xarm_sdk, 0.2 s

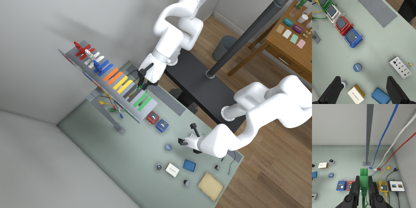R 544 -182 454, 70 9 -71, 10 -99 -2, 18. L 514 192 205, 5 -34 -94, -80 55 -24, 89. Camera 760 20 1115, -28 -13 -95, -71 70 11
right.set_servo_cartesian([544.3, -182.3, 454.2, -178.4, -44.5, 4.7])
right.set_gripper_position(170)
left.set_servo_cartesian([513.8, 191.8, 204.9, -165.7, -14.1, -127.9])
left.set_gripper_position(850)

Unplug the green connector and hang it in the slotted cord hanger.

right.set_servo_cartesian([557.4, -160.9, 509.4, -182.2, -50.0, 6.3])
right.set_gripper_position(0)
